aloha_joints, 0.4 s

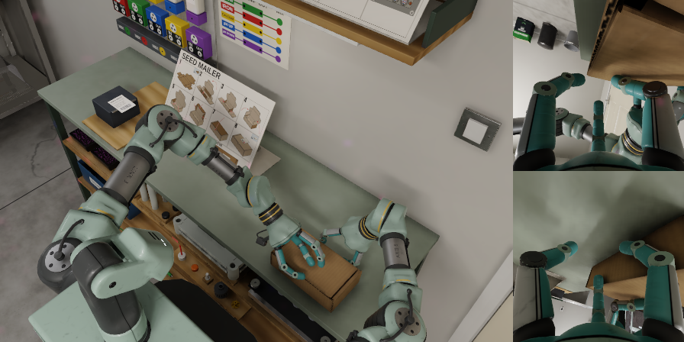R joints 74 14 -74 56 -114 89 6, 627 -19 44, -1 45 -89, -100 -6 -3, 70, tips 0 -43 147, 37 22 147, -37 21 147. L joints 102 27 -133 99 4 23 22, 494 -19 92, 0 -82 -57, 69 41 -59, 48, tips 0 30 146, 28 -15 147, -30 -17 147. Torso joints 329. Base. Camera -71 -348 1106, 51 46 -72, 67 -74 0
[1.773, 0.469, -2.324, 1.729, 0.075, 0.395, 0.379, 0.34, 0.000, 0.030, 0.146, 0.028, -0.015, 0.147, -0.030, -0.017, 0.147, 1.295, 0.252, -1.291, 0.974, -1.986, 1.545, 0.108, 0.49, 0.000, -0.043, 0.147, 0.037, 0.022, 0.147, -0.037, 0.021, 0.147, 0.329, 0.000, 0.000, 0.000]

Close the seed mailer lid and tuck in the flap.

[1.779, 0.461, -2.336, 1.726, 0.097, 0.402, 0.415, 0.37, 0.000, 0.035, 0.147, 0.029, -0.016, 0.147, -0.029, -0.017, 0.147, 1.306, 0.257, -1.291, 0.976, -1.982, 1.557, 0.105, 0.49, 0.000, -0.043, 0.147, 0.038, 0.022, 0.147, -0.037, 0.021, 0.147, 0.329, 0.000, 0.000, 0.000]
